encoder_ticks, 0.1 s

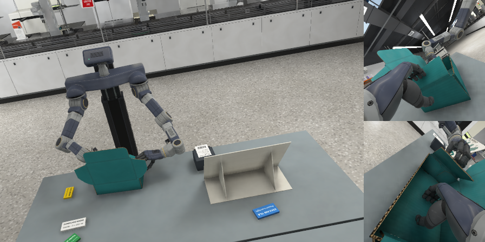R joints 23 61 -60 60 79 -74 -55, 581 -64 817, 3 1 -100, 20 98 1, 50, tips 16 15 123, 21 80 125, 4 79 125, -12 80 122, -28 82 109. L joints 18 67 -37 19 113 -95 -100, 620 110 895, 3 -69 -72, 0 72 -69, 62, tips 15 -8 124, 21 -85 125, 4 -85 125, -12 -85 122, -27 -88 109. Torso joints 504. Base. Camera 2021 159 1932, -86 13 -50, 23 96 -14
2308,2742,1363,2729,2951,1211,1421,50,16,15,123,21,80,125,4,79,125,-12,80,122,-28,82,109,2258,2807,1632,2260,3339,971,913,62,15,-8,124,21,-85,125,4,-85,125,-12,-85,122,-27,-88,109,504,0,0,2048

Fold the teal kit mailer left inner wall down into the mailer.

2310,2710,1351,2714,2943,1227,1406,49,35,15,123,22,79,126,4,79,125,-12,80,122,-28,82,109,2230,2814,1626,2240,3325,984,897,62,15,-8,125,21,-85,125,4,-85,125,-12,-85,122,-27,-88,109,502,0,0,2048
